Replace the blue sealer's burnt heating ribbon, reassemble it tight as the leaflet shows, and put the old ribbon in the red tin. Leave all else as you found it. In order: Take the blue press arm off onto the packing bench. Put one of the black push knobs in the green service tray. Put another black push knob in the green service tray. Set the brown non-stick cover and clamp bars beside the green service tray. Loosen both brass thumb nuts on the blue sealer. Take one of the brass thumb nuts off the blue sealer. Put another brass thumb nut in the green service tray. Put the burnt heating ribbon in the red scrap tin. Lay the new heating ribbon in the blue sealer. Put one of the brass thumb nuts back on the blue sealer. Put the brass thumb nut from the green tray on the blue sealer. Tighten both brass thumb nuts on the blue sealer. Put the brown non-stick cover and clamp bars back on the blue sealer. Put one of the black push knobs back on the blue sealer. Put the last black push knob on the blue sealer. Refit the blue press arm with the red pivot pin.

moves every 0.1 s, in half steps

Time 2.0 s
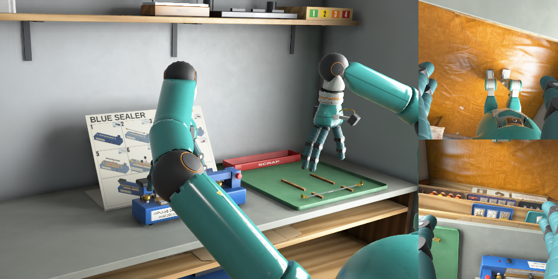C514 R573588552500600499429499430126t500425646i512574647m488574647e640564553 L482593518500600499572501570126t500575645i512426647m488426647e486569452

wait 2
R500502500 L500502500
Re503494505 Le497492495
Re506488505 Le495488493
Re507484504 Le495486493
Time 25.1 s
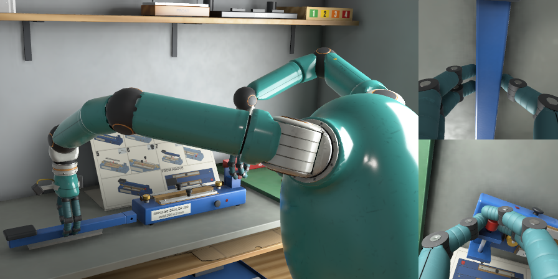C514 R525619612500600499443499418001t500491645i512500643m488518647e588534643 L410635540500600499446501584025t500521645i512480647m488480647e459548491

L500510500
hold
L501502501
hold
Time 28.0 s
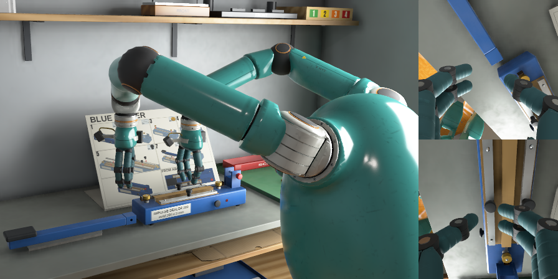C514 R486615589500600500447501585024t500479645i512520646m488520647e551530614 L445608560501600500506500600039t500529645i512472647m488472647e465527491

R500500500
hold
hold
R499520501497500500500
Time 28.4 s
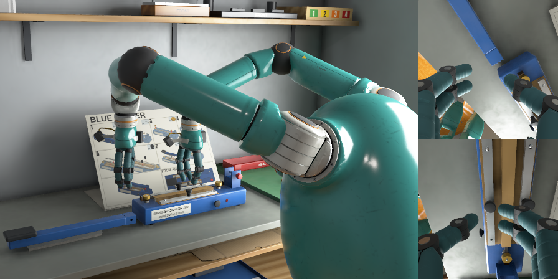C514 R486615589500600500447500585024t500479645i512520646m488520647e551530614 L445608560501600500506500600039t500529645i512472647m488472647e465527491

R497538500496500498500
R497544500 L500502500
R497534500
R500520500
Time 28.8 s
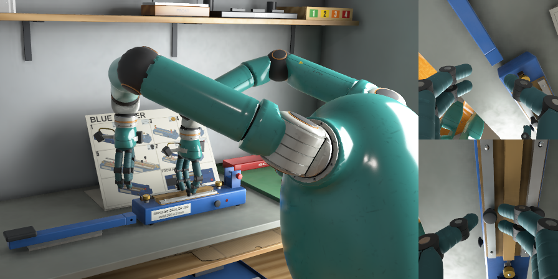C514 R485623589501600498447502585024t500479645i512520646m488520647e549535615 L445608560501600500506500600039t500529645i512472647m488472647e465527491

hold
hold
hold
Rt500503500i500496500m500496500
Rt500504500i500495500m500495500
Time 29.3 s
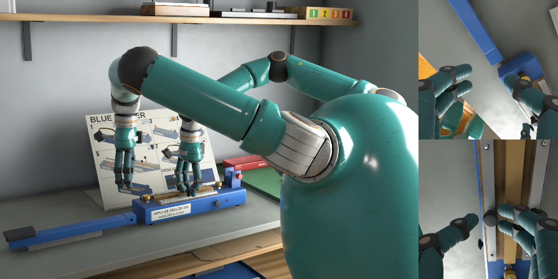C514 R485624589501600498447502585021t500480645i512519646m488519647e549536615 L445608560501600500506500600039t500529645i512472647m488472647e465527491

Rm500495500
Rt500504500i500495500m500495500
Rt500504500i500495500m500495500
Ri500495500m500495500
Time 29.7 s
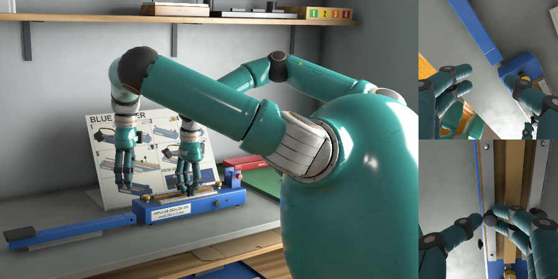C514 R485624589500600498447502585012t500485645i512514647m488514647e549536615 L445608560501600500506500600039t500529645i512472647m488472647e465527491

Rt500504501i500495500m500500499
Rt500504498i500496498m500495498
Rt500515492i500488494m500487494
Rt500524486i500480490m500479490
Rt500519490i500484493m500483493
Rt500518491
hold
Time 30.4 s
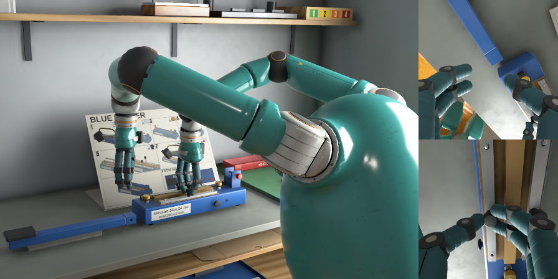C514 R485624589501600498447502585006t500487644i512511646m488512646e549536615 L445608560501600500506500600039t500529645i512472647m488472647e465527491

hold
R499488499
R499478499e504484496
R500468500t500519491i500484493m500483493e506478498
R505470503t500519490e511480503
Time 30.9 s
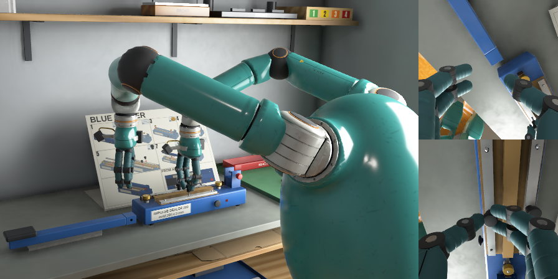C514 R485620588500600499447501585006t500487644i512511646m488511646e549533614 L445608560501600500506500600039t500529645i512472647m488472647e465527491

R526472517e527476521
R547466535e549464537
R571474550e562466549
R582478556e575466554
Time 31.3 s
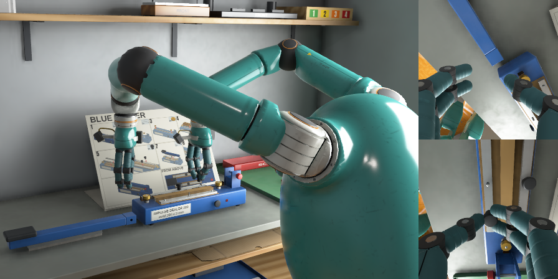C514 R495613595500600499447501585006t500488644i512511646m488511646e559526621 L445608560501600500506500600039t500529645i512472647m488472647e465527491

R586484558t500521489i500484492m500482491e580470552
R584484559 L500500500
R584482559t500523488i500481491m500480490
R586490558501500499500t500524487m500479490
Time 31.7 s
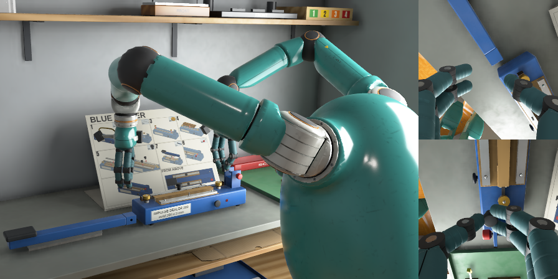C514 R511610606500600498447501585006t500488644i512510646m488511646e577521633 L445608560501600500506500600039t500529645i512472647m488472647e465527491

R584494559e589490534
R584502559e586496528
R582520556
R576538553
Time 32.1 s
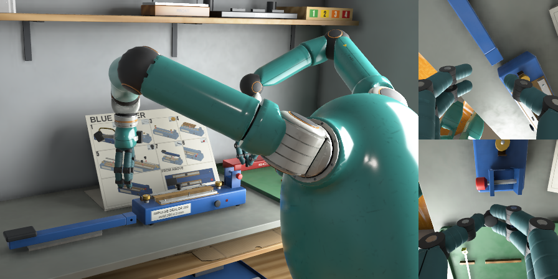C514 R532611620500600499447500585006t500488644i512510646m488511646e597521640 L445608560501600500506500600039t500529645i512472647m488472647e465527491

R572552551
R569558548
R568562547501500499500e553526515
R567564545e552528513
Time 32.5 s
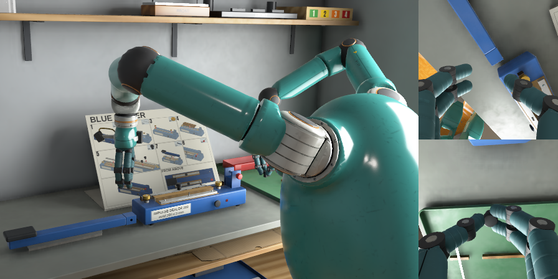C514 R547623631500600499447501585006t500488644i512510646m488511646e611527644 L445608560501600500506500600039t500529645i512472647m488472647e465527491

R563564541e553540515
R556562539e546542513
R534544526
R515536511
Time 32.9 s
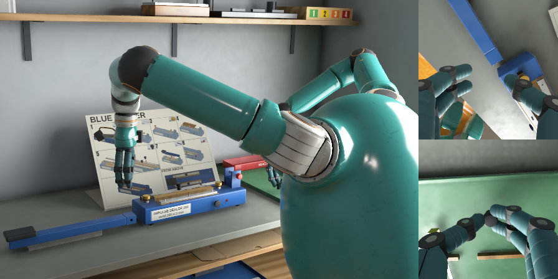C514 R559636639500600500447500585006t500488644i512510646m488511646e620535647 L445608560500600500506500600039t500529645i512472647m488472647e465527491

R501524501
R500514500
R500506500
R500506500t500525486i500480490m500478489
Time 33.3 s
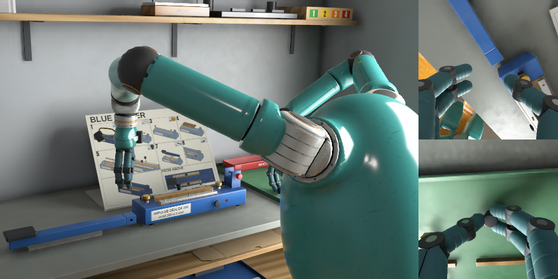C514 R559639639500600500447500585006t500488644i512510646m488511646e619536647 L445608560501600500506500600039t500529645i512472647m488472647e465527491

hold
hold
R500502500t500513494i500490496m500488495
R500500500t500501500i500500501m500500501
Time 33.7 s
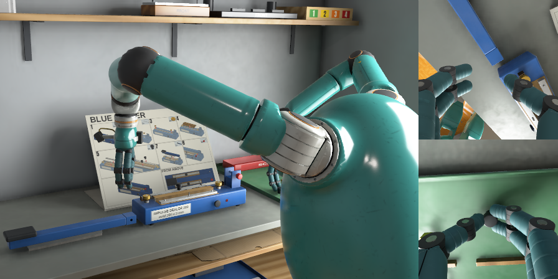C514 R559639639500600500447500585006t500487644i512510646m488511646e619536647 L445608560501600500506500600039t500529645i512472647m488472647e465527491

Rt500499500i500502500m500502500
R500498500t500498500i500503500m500503500
R500488500t500497499i500503499m500504499
R499474499t500494500i500508500m500508500
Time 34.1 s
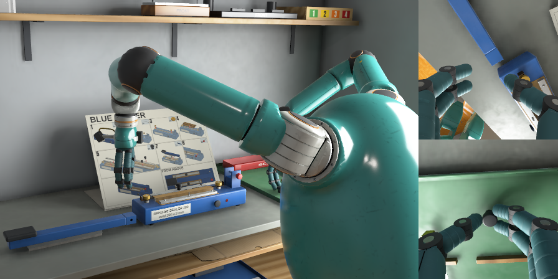C514 R559637639500600500447500585013t500484644i512514646m488515646e619536647 L445608560501600500506500600039t500529645i512472647m488472647e465527491

R493460498t500492500i500508500m500508500
R485450495t500495501m500505501
R460444482t500498501
R437442471
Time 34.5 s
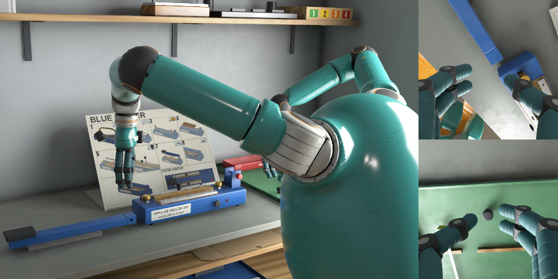C514 R553626636500600500447500585026t500478645i512521646m488521647e619532646 L445608560501600500506500600039t500529645i512472647m488472647e465527491

R421444466e431470492
R419448463e428470489
R419450463e429474486
R419454463e425478481
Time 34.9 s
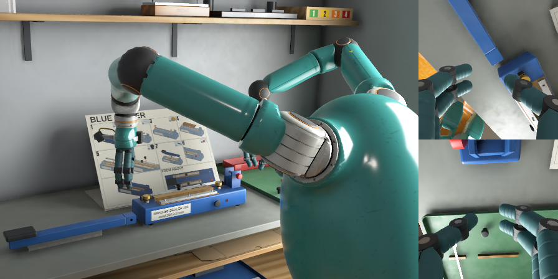C514 R535614628500600500447500585026t500478645i512521646m488521647e604526644 L445608560501600500506500600039t500529645i512472647m488472647e465527491

R415466461e419484478
R409480458e412496476
R408492456499500501500e411502472
R408498456e411504466
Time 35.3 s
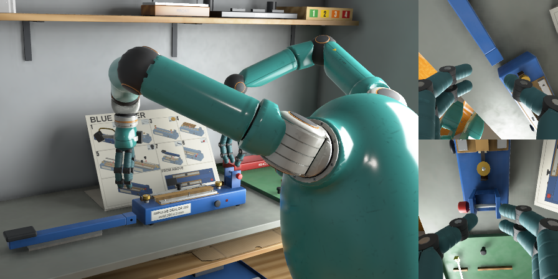C514 R516610619500600499447501585026t500478645i512521646m488521647e585525638 L445608560501600500506500600039t500529645i512472647m488472647e465527491

R408502456
R409508458
R409512458499500501500
R409518458
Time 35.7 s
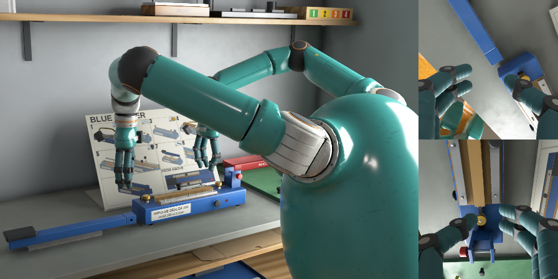C514 R495612610500600498447502585026t500478645i512521646m488521647e566529629 L445608560501600500506500600039t500529645i512472647m488472647e465527491

R412522458e418534444
R416520460500500500500e426534440
R431516468e442534450
R453514477e464528465
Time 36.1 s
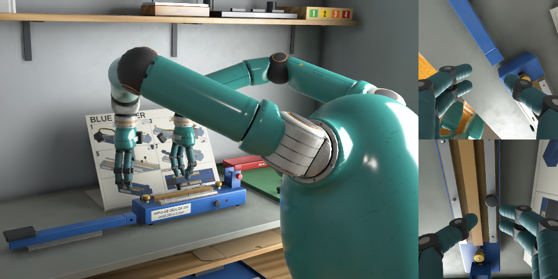C514 R479616602501600498447502585026t500478645i512521646m488521647e550537618 L445608560501600500506500600039t500529645i512472647m488472647e465528491

R475504490e483512481
hold
hold
hold
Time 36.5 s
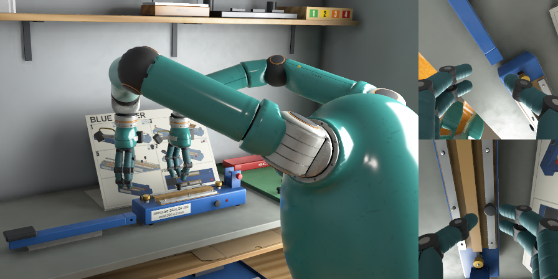C514 R477617601501600498447502585026t500478645i512521646m488521647e548539615 L445608560501600500506500600039t500529645i512472647m488472647e465527491

hold
R500516500i500501500m500499499
R499532499501500501500t500503499i500498500m500496499
R499536499t500501500i500499501m500499500
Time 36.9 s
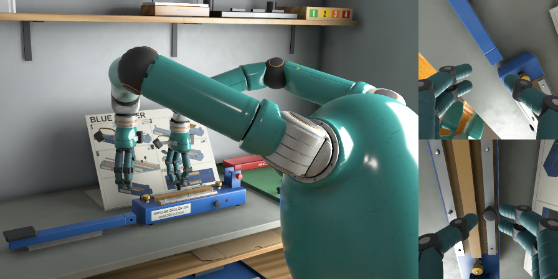C514 R477621601500600499447501585024t500479645i512521646m488519646e547541615 L445608560501600500506500600039t500529645i512472647m488472647e465527491

R499528499t500503499i500498500m500498500
R500516500t500499500i500499500m500501500
R500506500m500501500
Rt500499501
hold
Rt500503500i500496500m500496500
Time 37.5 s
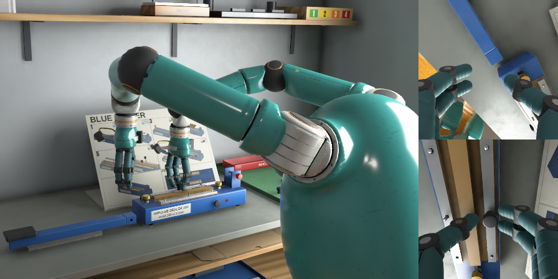C514 R477624601500600499447501585023t500479645i512520646m488520646e547543615 L445608560501600500506500600039t500529645i512472647m488472647e465527491

Rt500505500
Rt500505500i500496500m500495500
Rt500504500i500496500m500495500
Rt500505500i500496500m500495500
